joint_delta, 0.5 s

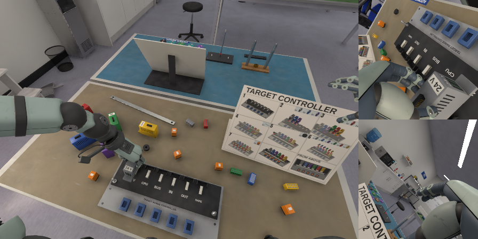R joints 147 116 77 119 59 -13 -94, 421 -422 1181, 61 22 -76, 71 26 65, 81, tips 13 -11 103, 20 89 104, 5 90 105, -9 34 56. L joints 130 44 33 126 28 -21 -121, 357 167 942, 9 14 -99, 29 94 16, 28, tips 13 -18 104, 20 -59 105, 5 -60 105, -9 -36 47. Torso joints 767. Base. Head 0 53. Camera 126 0 1492, 61 0 -80, 0 -100 0

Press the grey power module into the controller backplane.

R500500500501500500500500t500500500i500500500m500500500r500500500 L493508485501498509481485t501478493i499511497m499510496r500500500
